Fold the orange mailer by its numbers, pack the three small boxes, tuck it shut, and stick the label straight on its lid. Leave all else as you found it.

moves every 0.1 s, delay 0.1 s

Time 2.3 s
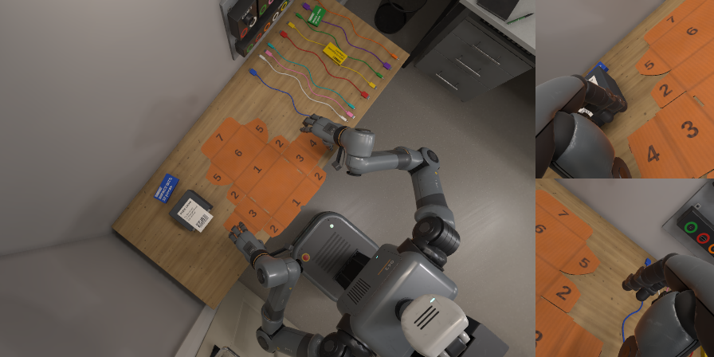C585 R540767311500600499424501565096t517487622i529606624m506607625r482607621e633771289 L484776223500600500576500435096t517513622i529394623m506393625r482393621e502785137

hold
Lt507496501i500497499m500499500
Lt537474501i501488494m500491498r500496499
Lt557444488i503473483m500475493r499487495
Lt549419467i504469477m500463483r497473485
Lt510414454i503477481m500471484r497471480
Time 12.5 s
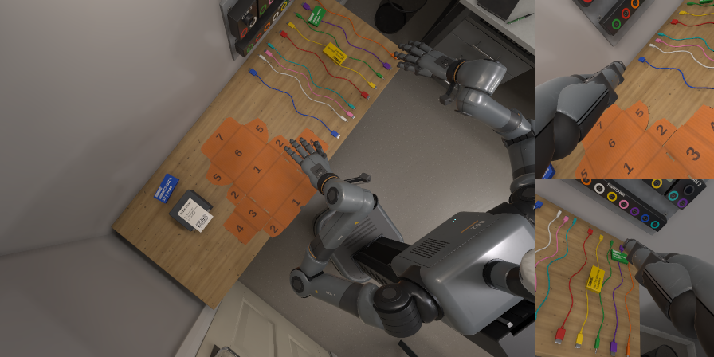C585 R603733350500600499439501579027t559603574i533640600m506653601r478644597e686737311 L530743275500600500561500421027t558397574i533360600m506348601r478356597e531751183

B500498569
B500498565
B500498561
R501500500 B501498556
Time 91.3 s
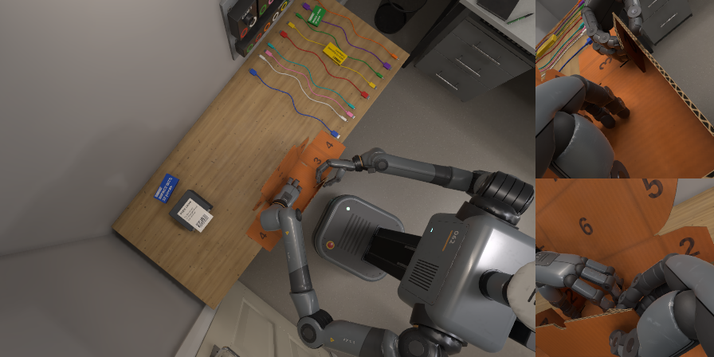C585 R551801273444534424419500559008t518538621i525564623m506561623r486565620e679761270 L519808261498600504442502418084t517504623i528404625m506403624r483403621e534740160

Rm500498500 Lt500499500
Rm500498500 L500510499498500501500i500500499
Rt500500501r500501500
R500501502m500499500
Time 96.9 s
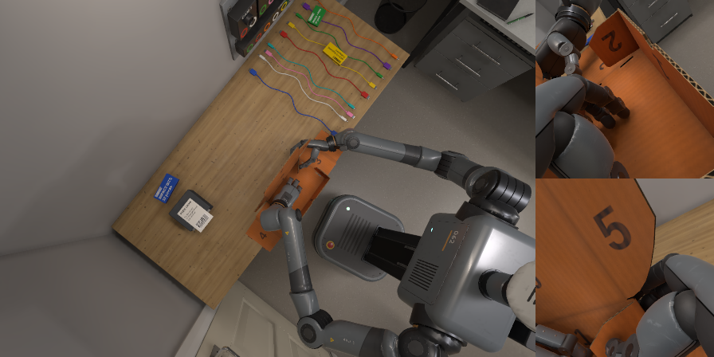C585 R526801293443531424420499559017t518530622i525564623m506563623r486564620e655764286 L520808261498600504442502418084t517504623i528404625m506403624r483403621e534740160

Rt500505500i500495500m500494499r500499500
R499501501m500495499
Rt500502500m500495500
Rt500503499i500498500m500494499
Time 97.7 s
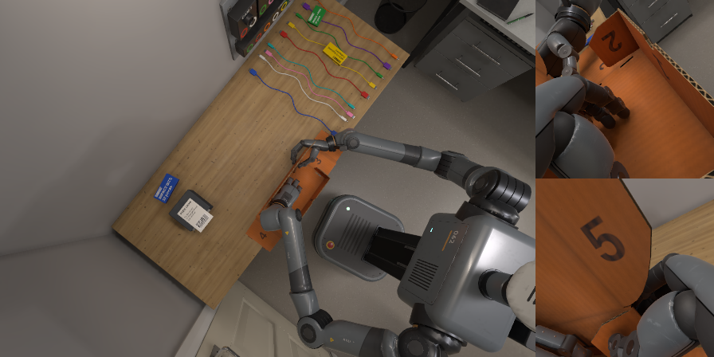C585 R526801293443531424420499560007t517535621i525558623m506558624r486562620e655764286 L520808261498600504442502419084t517504623i528404625m506403624r483403621e534740160

Ri500495499 L499506498
L499500498
R501502498499501499500i500496499r500499500 L497497499498502501500
R502502498500505499500t501505499i500496499m500493497 L494498500498505501500
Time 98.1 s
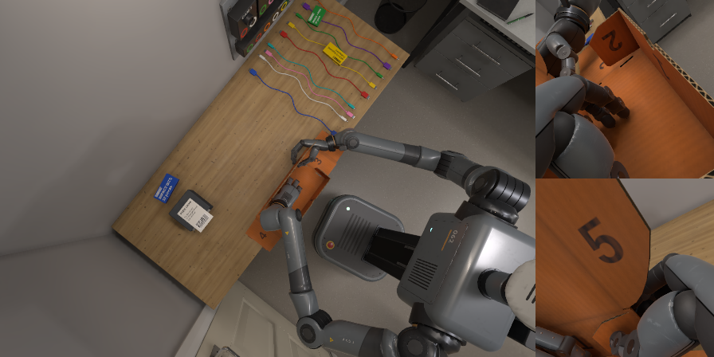C585 R526801293443531424420499560003t517536621i524556623m506555623r486561620e655765286 L519808260498600503442501419084t517503623i528403625m506403625r483403621e533740160

R503502497500508500500 L493499501499508500500t500501500m500499500
R504501497500509500500t500506498r500499500 L493499502500509500500m500499500
R504502497499510500500t500507498i500496499m500493497 L493499503500509500500
R503502497499510500500e508504480 L492500502500509500500
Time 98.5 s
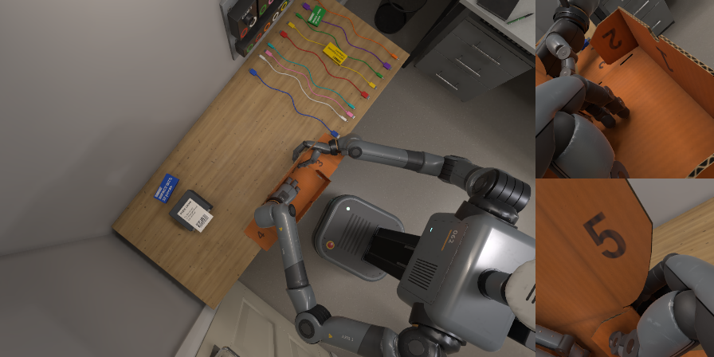C585 R527801292433531432429500570003t517536621i524556623m506555624r486560620e659766280 L516807261497600502431500427085t516504623i528403625m506402625r483403621e532738166

R503501496500509500500r500499500 L492500502500509500500
R503501496500509500500i500495498m500492497 L492500502500509500500
R503501497500508500500i500494498 L494499501500507500500
hold
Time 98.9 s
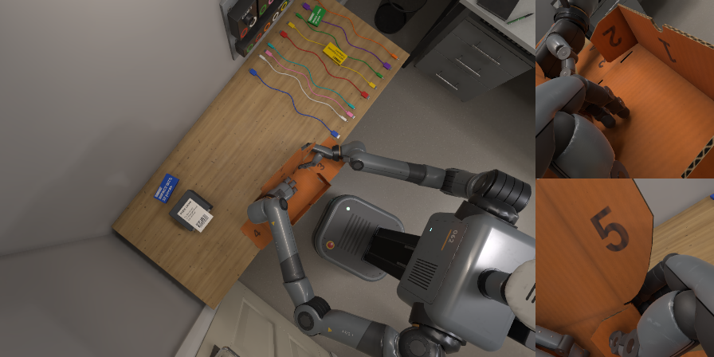C585 R528801291425531441438500578003t517536621i524556623m506554624r486559620e660768269 L513807262498600503423500437085t516504623i528403625m506402625r483403621e531736171

L500503500
L501510501
L500511500
L499510499499500500500
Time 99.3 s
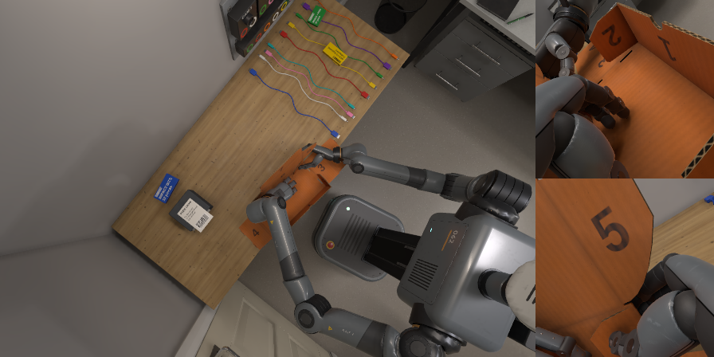C585 R528801291425531442439499579003t517536622i524556624m506554624r486559620e660768268 L513808262498600504422501437085t516504623i528403625m506403624r483403621e532737172

hold
hold
R501501500500497500500t499505499i500496499m500494498r500499500 L499502499
R503501500500493500500t500502499i500498499m500498499r500499500e509493531 L500495499
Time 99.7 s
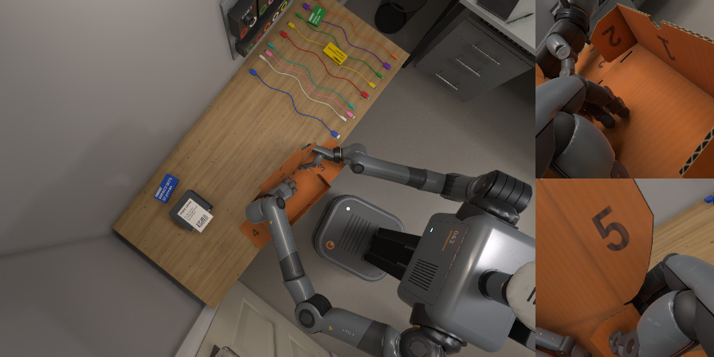C585 R528801291426531441437499578003t517536622i524556624m506554624r486559620e661768270 L513808262499600504422502437085t516504623i528403625m506403624r483403621e531737172

R505501500500492500500t500499500i500501500m500501500r500501500 L505494497498496501500m500499501r500500501
R508500502500493499500t500499500m500502500r500502500e509488534 L510495495499493501500e498499480
R514499509503497496500t500498500i500502500m500502500r500503500 L512498492500492501500
R520497516506501493500t500498500i500502500m500502500r500503500 L510500493500493500500m500501499
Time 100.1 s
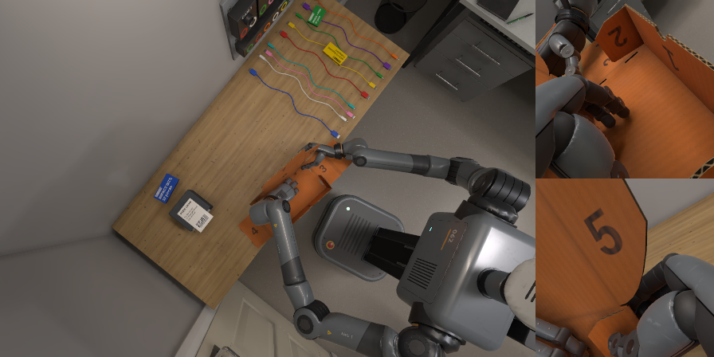C585 R531801292432532434431500572007t517534622i524557624m506556625r486560620e664764281 L515806260497600503426500432086t516504623i528403625m506402625r483402622e531737168

R524496518509502492500t500494500i501507500m500507500r499506500 L506505495r500500499
R526496516512500492500t500486501i501515500m500513499r499510500 L502509498500499500500
R526495510514498493500t500481501i502519500m500517500r499514501 L501510500
R525494504516495493500t500480501i502518500m500519500r499513501 L500508501
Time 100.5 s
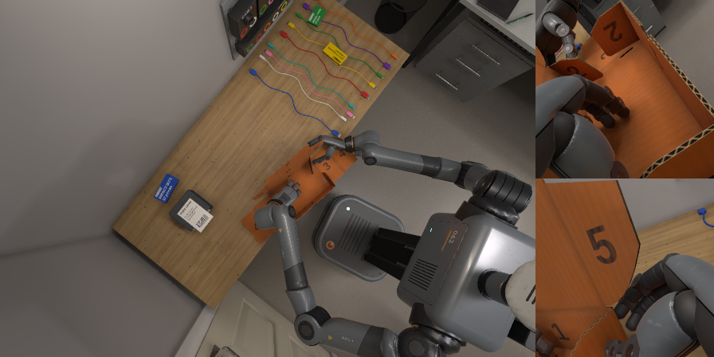C585 R543800299437552443431495572035t517520623i526573624m506569624r485571621e673762277 L518808259498600503430501429084t516504623i528403625m506403624r483403621e532738163

R524495501516493494500t500481501i502517501m500517501r498517500 L500508500t501500500m500499501
R523497502515492494500t500483500i502516500m500519500r498519500 Li500499500
R523499504514491495500t500483500i501513501m500520500r498517500 L500508500m500498501
R523500505514489496500t500483497i501513500m500520500r498519500 Lt501499501
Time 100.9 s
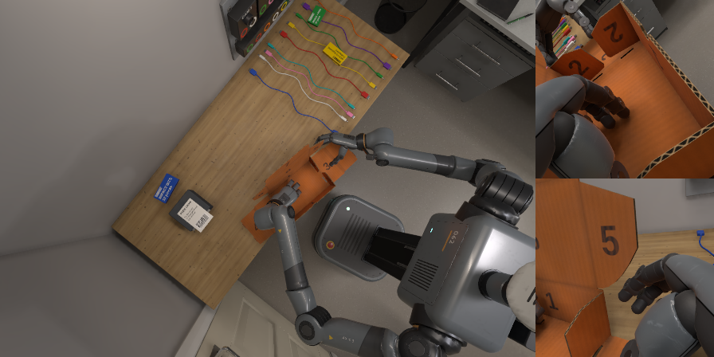C585 R555799300448570450422486561081t517496624i528594625m506594625r483593621e682756281 L518808259498600504430502429084t516504623i528403625m506404624r483403621e532738163

R522502506513488497500t500482494i502517496m500518497r498518497
R521504506511487498500t500483492i502518492m500516494r499514495
R519505506510485499500t500484491i502515492m500513492r498517490 Li500498500m500497501
R519507507510485499500t500484487i502516488m500516488r498517488
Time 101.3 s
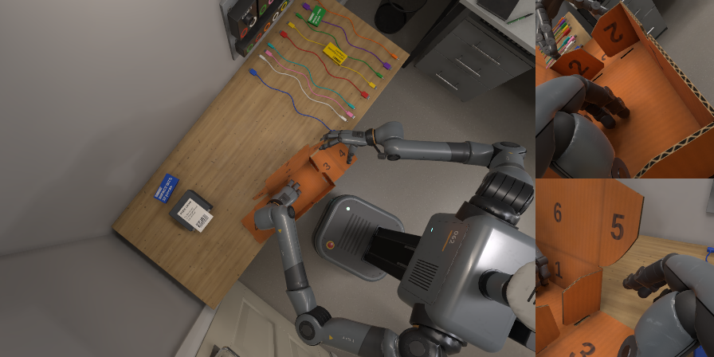C585 R565800303460580455411478541096t517474616i530612621m506615619r481615616e689743296 L518808259498600504430502429084t517504624i528403625m506404624r483403621e532738163

R519508508510485499500i502514489m500516488
R519508508509485499500t500494494i501512488r499508493e492453543 Lt501499500m500496502
R519508510509485498500t500497498r499505495
R519508509510484498500 Lm500495502
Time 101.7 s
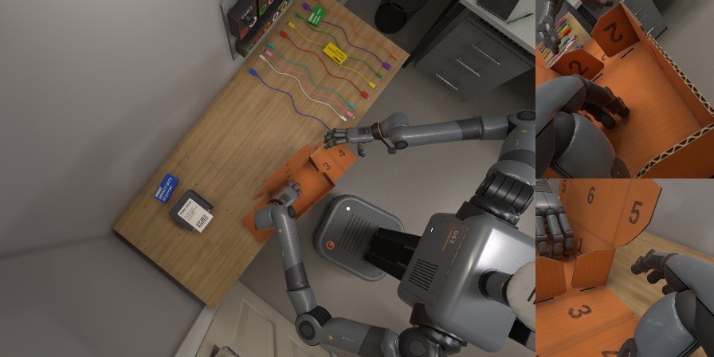C585 R574803307470587461405475517096t517464607i532628607m506631608r480629605e688724313 L518808259498600504430502429085t517504624i528402625m506404624r483403621e532738163

R519507508510484499500r500502499 Lt501499499i500501499
R519507508509484500500 Li500501500m500494501
R519507509509484500500
R519508509510485499500 Lt501500500
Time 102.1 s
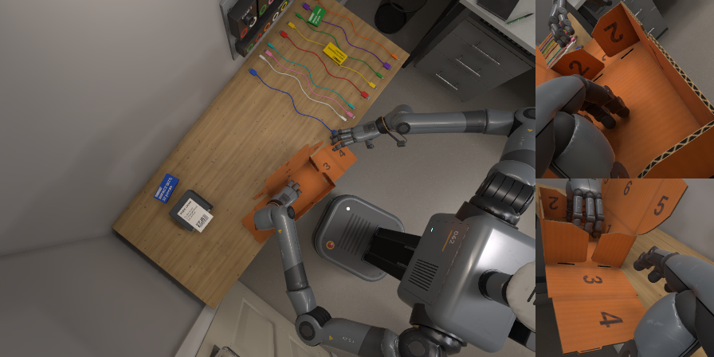C585 R583806311479592468404475490096t517463606i532630606m506631608r479631604e690725310 L518808259498600505430502429084t517503623i528402625m506404625r483403621e532738163

R519508509510485499500 Lm500494501
R519508509510485499500
R519508509510485499500 Lm500493501
R519508509510485498500e500493504 Lt501501501
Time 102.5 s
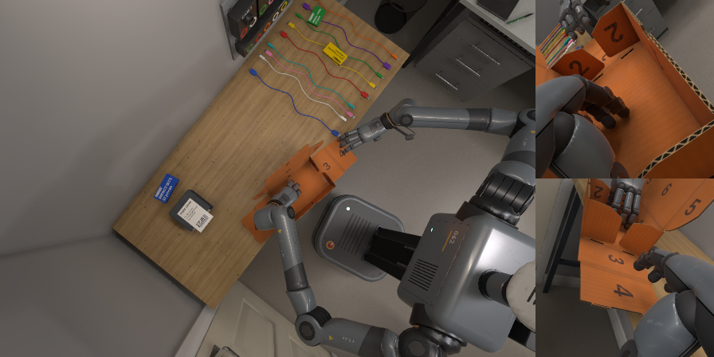C585 R592809314486597479409479465096t517463606i532630606m506631608r479631604e691724310 L518808259498600505430502429084t517503623i528403625m506404625r483403621e532738163

R519508508509485498500e500492504
R519510508509485499500e500495502
R517517508509486499500e499500501 Lm500493500
R514525506507489499500 Lm500492500
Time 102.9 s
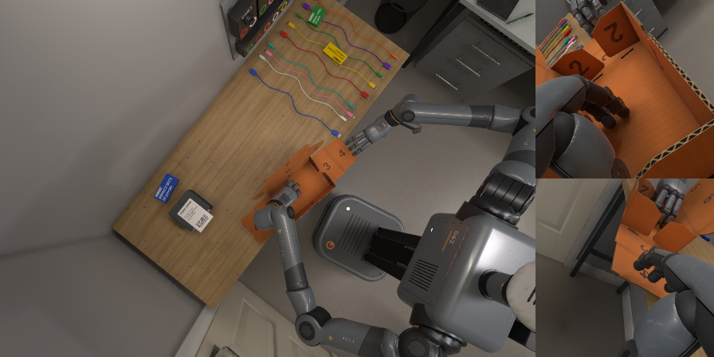C585 R601814318491599491419487443096t517463606i532630606m506631608r479631604e691722311 L518808259498600505430502429085t517504624i528403625m506403625r483403621e532738163

R507532504504494500500
R501535500
R494533491501499498500i499494506 Lt500499500
R487526484i499490509 L499515500497499500500
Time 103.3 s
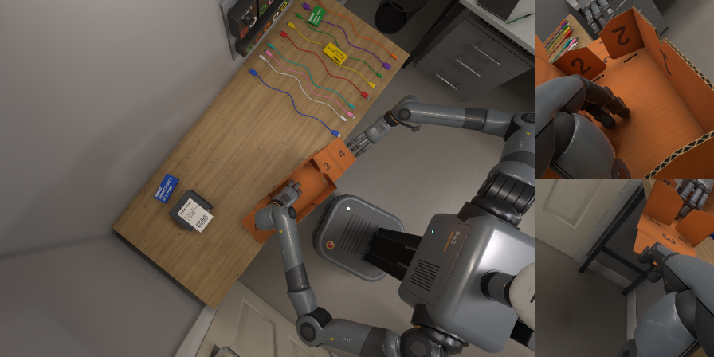C585 R603824320486599491422483439096t517463606i533638599m506631607r479631604e689730308 L519806259497600505429502429087t517508623i528403625m506406623r483403621e532738163

R481519478i499488511 L497518500t500496501m500489502
R477517476i499489510 L495520500t500494501m500487501r500499501
R478513484i499488510 Lt500492501m500489501r500500501
Ri499487510 L495522499t501490502
